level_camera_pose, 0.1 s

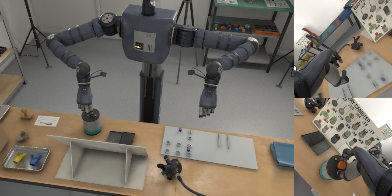R -273 968 991, -1 100 1, 15 1 -99, 34, tips 15 22 124, 24 71 126, 6 71 125, -10 41 63, -22 39 59. L 288 877 891, 0 100 0, 27 0 96, 15, tips 17 -26 107, 17 -68 108, 6 -43 74, -10 -41 66, -22 -39 60. Base. Camera 1112, 2 66 75, 100 -3 0
R432742498499600501515501401034t500500500i500500500m500500500r500500500l500500500 L572719473500600500527500596015t500500500i500500500m500500500r500500500l500500500 B500500500

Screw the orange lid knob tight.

R432742497500600500549500413034r500500502 L572719472500600500527500596015
